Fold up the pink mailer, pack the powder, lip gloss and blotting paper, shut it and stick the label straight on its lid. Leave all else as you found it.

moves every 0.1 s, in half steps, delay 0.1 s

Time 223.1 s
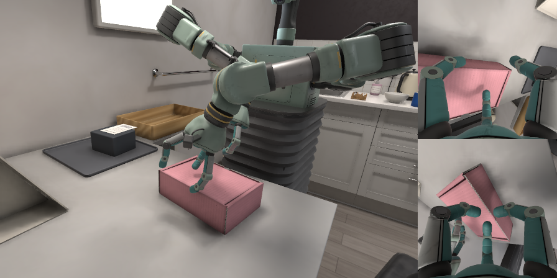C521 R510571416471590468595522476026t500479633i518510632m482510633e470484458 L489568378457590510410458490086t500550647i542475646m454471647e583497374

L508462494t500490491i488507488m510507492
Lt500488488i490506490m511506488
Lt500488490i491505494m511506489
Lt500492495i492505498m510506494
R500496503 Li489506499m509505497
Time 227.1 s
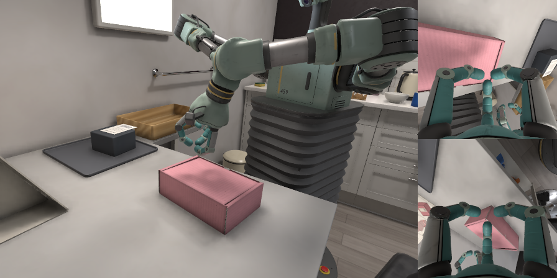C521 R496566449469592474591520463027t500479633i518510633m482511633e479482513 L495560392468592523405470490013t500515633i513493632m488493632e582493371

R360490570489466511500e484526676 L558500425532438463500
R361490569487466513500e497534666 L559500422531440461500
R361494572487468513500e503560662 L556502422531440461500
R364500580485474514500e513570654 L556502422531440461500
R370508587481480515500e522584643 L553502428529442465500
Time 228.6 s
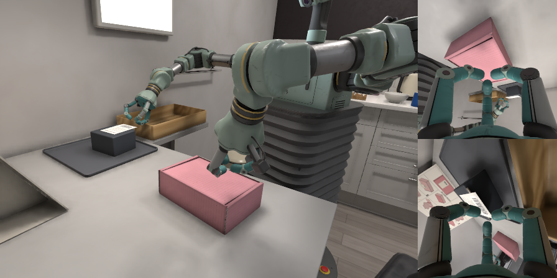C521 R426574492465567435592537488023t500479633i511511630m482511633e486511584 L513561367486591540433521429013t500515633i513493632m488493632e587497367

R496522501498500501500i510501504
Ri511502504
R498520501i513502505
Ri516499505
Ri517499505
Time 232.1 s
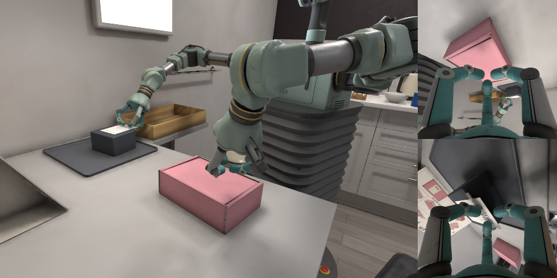C521 R421578484469575442594533492026t500479633i518510633m482510633e479508572 L512561367486591540433521429013t500515633i513493632m488493632e587497367

R504496499
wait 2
R504496499497500502500t500505500i496498500m505498500
R503496498495500504500
R504498499495500504500t500505500i496497500m505497500
R503498500t500504500i495497500m505497500
Rt500504500i499500500m505497500
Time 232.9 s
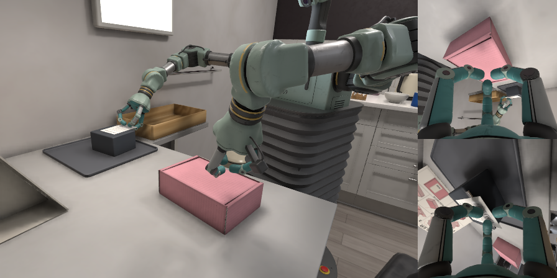C521 R422578484468574441594534491018t500484633i516509633m486508633e479509573 L512561368486591540433521429013t500515633i513493632m488493632e587497367

Rt500504500m505497500
Rt500505499m501500499
Rt500505499
Rt500505500i499499499
R504498499t500505500
R503482498t500505500
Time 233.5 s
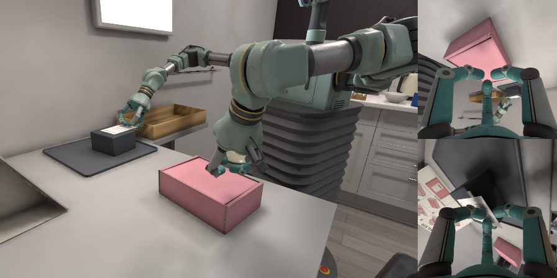C521 R421577484467573440593535491012t500489633i516510634m489506632e479509573 L512561368486591540433521429013t500515633i513493632m488493632e586497367

R502462493499500498500t500505499
R499442488t500501499i496497497m502499499
R495434484497500502500t500501498i493496496m505497497
R493434481494500505500t500503496i491495494m508495495
R493438478489500506500t500504496i493496495m507496495
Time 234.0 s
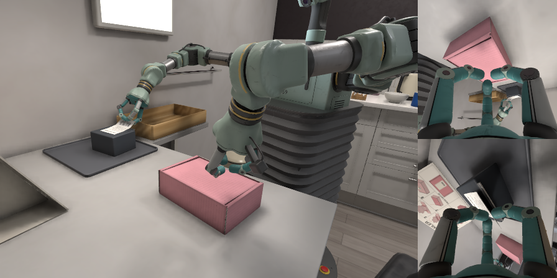C521 R421570483468573440594534491006t500494632i513508632m490506631e480506573 L512561368486591540433521429013t500515633i513493632m488493632e587497367

R494438482488500507500t500503499i497498499m504498498
R496436485489500506500t500502500i499499500m502498499
R499434493t500503499i498498499m503498498
R502436496
R503452498i497498498m504497497
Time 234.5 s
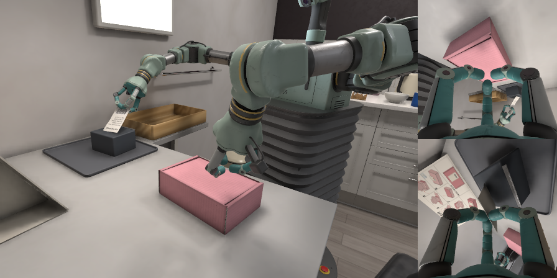C521 R419557479465567435592537488001t500495631i509506630m493505631e480504574 L512561367486591540433521429013t500515633i513493632m488493632e587497367

Rt500503498
hold
hold
hold
R539494465501502502500e493480478
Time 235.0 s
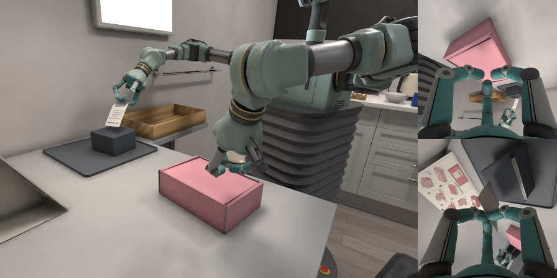C521 R419552479465567435592537488000t500495631i509506630m493505631e481502575 L512561367486591540433521429013t500515633i513493632m488493632e587497367

R575492430501506502500
R604488399502506503500
R611488394504508502500
R612488393504508502500
R611488394501510502500e476472400
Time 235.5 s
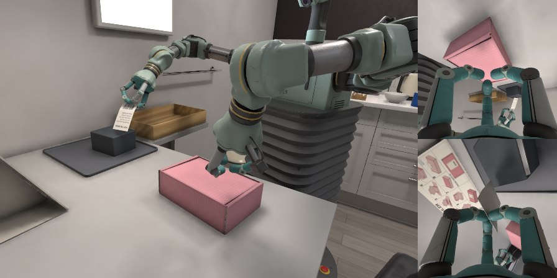C521 R432551465462568437591538486000t500495631i509506630m493505631e479497568 L512561367486591540433521429013t500515633i513493632m488493632e587497367

R609488396501508502500e478472390
R609488396501508502500e483470379
R611490394502508503500e487474366
R611488394502508503500e497470356
R611490394502508503500e508468347
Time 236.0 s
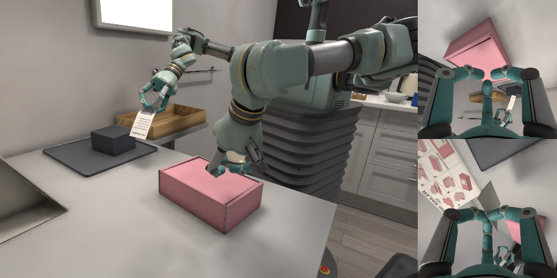C521 R455549442457568441590540481000t500495631i509506630m493505631e474491545 L512561367486591540433521429013t500515633i513493632m488493632e587497367

R609490396502508503500e519472344
R605496397502508503500e530476343
R601500399501508502500e540484345
R593506405501508502500
R587510410503506500500
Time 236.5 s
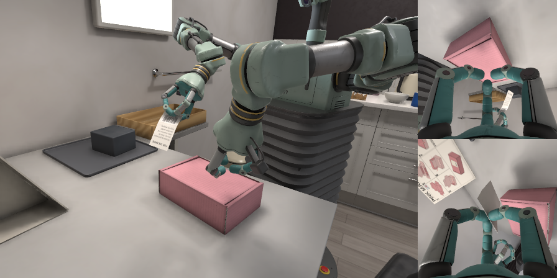C521 R477548420452568445588542477000t500495631i509506630m493505631e478484513 L512561367486591540433521429013t500515633i513493632m488493632e587497367

R581516415503506500500
R578518417501506502500e560514381
R573520421501506502500e561514392
R565516430501504502500
R549512449501504502500
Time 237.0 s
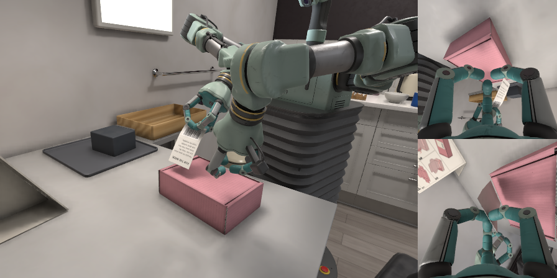C521 R494552400449569449586544473000t500495631i509506630m493505631e490485487 L512561367486591540433521429013t500515633i513493632m488493632e587497367

R531506468
R516502488
hold
hold
hold
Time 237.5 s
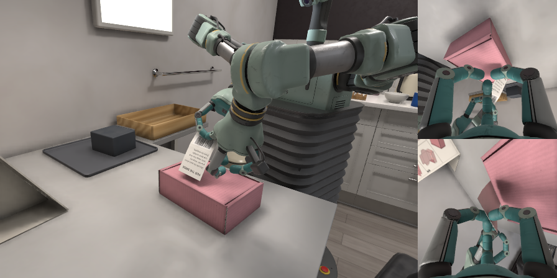C521 R500554393448569450585544472000t500495631i509506630m493505631e496486477 L512561367486591540433521429013t500515633i513493632m488493632e587497367

hold
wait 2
R498496504
R496496505
hold
hold
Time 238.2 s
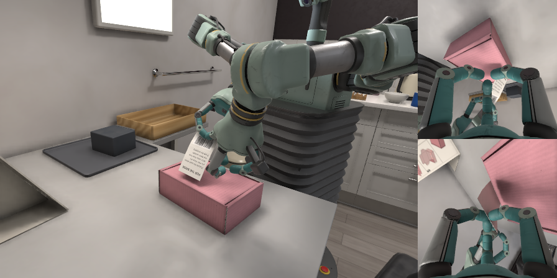C521 R500554393448569450585544472000t500495631i509506630m493505631e496486478 L512561367486591540433521429013t500515633i513493632m488493632e587497367

hold
R501512504
R502526506500502500500
R503538508
R505540506501502502500
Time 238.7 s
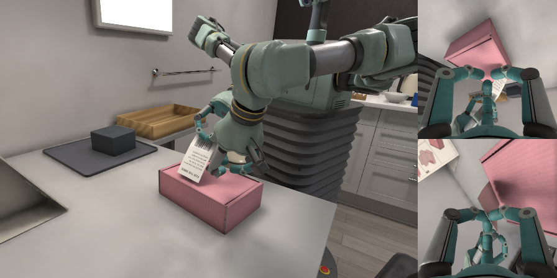C521 R500557393447569450585544472000t500495631i509506630m493505631e496488477 L512561367486591540433521429013t500515633i513493632m488493632e587497367

R509536511501502502500
R513532517 L498498507
R517530522 L480508526
R517530522 L455518547
R516532521 L439526565
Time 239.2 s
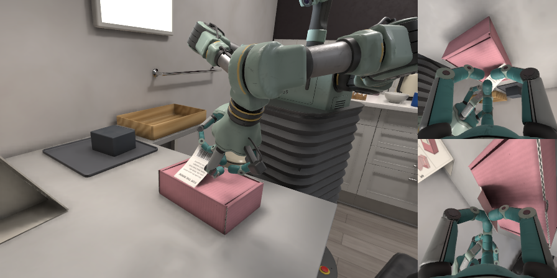C521 R502565396446569451584545471000t500495631i509506630m493505631e496492475 L511562369486591540433521429013t500515633i513493632m488493632e586497368

R513532520 L431528571500502500500
R515534519e503522490 L431530571
R515530519e501516494 L436530567
R513520513 L454534555
L473536541
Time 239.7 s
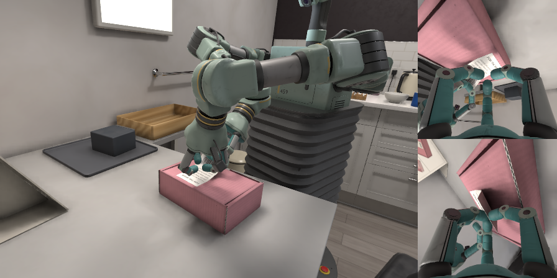C521 R505572399446569451584545471000t500495631i509506630m493505631e496496474 L496569383487591540432521430013t500515633i513493632m488493632e573502375

L488538527
Rm505497497 L495536519
Rt500504498i496498498 L498532514
L502526509
Ri497498498 L501516504
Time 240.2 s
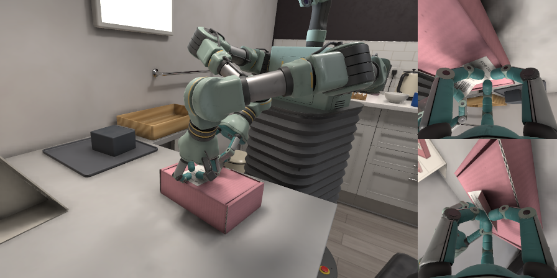C521 R506573400446569451584545471000t500495631i509506630m493505631e496496473 L493577387487591540432521430013t500515633i513493632m488493632e569507377

hold
hold
Ri496497498
Lt500502502i501500501
R500498503
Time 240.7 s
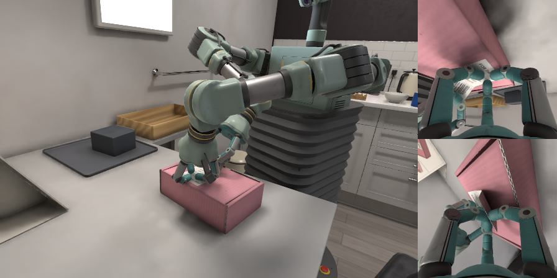C521 R506573400446569451584545471000t500495632i509506630m493505631e496496473 L493578387486591540432521430012t500514631i512492632m488493632e569508377

Rt500502499i498499499m502498499 Lt500503502i502500501
Rt500500499i500500499m501500500
Rt500499500i501501500m499501500 Lt500503503
Rt500497500i503501500m498501500 Lt500504503
Ri503501500 Li502500502
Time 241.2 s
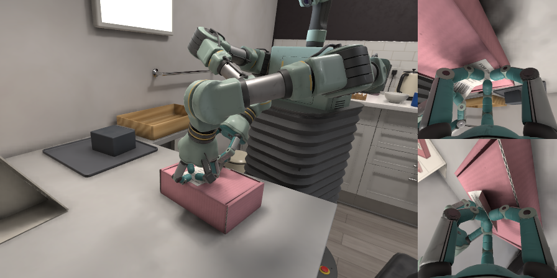C521 R506573400446569451584545471002t500494632i510506631m492506632e496496473 L493578387486591540432521430012t500514631i512493632m488493632e569508377

Lt500504504
Li503500502
Ri501500500m500500499 Lt500504504
Rt500497499i503501500m499501499 Lt500505504
Rt500497500
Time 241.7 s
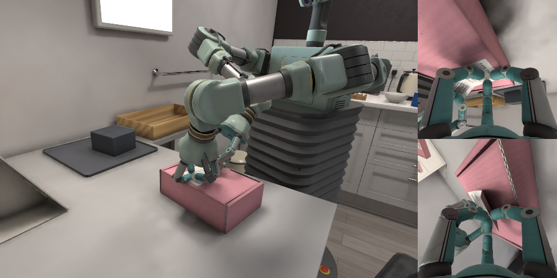C521 R506573400446569451584545471006t500492632i512508630m491506631e496496473 L493578387486591540432521430012t500514632i512493632m488493632e569508377

Rt500498500i503501500
hold
Rt500494500i506502501m496502501 Lt500506504i503499502
R500498503499500498500t500494501i506502502m496502502
R503498508498500491500i506502503 Li504499502
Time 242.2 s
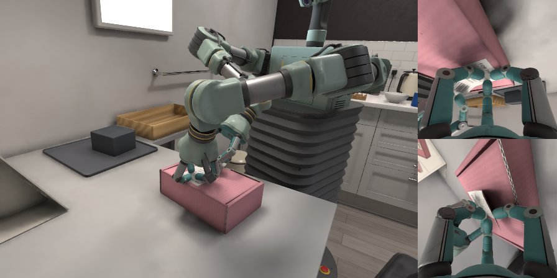C521 R506573400446569451584545471016t500486632i517510631m488508631e496496473 L493578387486591540432521429013t500514632i513493632m488493632e569508377

R511500517498500478500i505502503 Lt500506505
R517500525504502469500t500499500i505502502
R523498533516502465500m499500500
R514486545527500466500 L508498507493500498500t500508504i504499502m498499500
R489464554533500467500i502500500 L512482516482500493500
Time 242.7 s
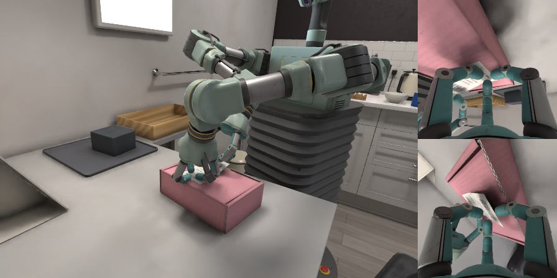C521 R509573404459579455591531472023t500483632i521512633m486509632e492498478 L493578387486591540432521429014t500515633i514492633m487493632e569508377

R461450561534500469500i496498499 L520474525469500489500t500510503i506498501m497498500
R443444564531500471500i493497499 L523478536454500483500i502499500
R435446563524500476500i493497499 L527490542447500480500t500500498i501499499m497498501
R428450561521500481500e471470568 L526504540448502482500t500496497i499499499
R423454557518500484500 L523516530460502488500
